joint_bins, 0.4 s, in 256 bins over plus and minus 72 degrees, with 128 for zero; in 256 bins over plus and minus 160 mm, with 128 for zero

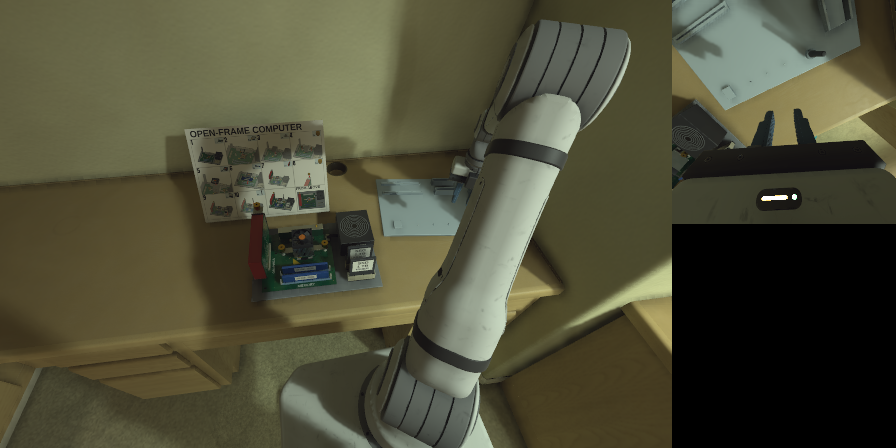R joints 35 34 99 0 48 -5, 506 -316 183, -2 1 -100, -51 -86 0, 27. Torso joints 514. Camera -1 136 778, 63 -12 -77, -19 -98 0

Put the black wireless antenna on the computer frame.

136 146 103 128 135 134 64 128
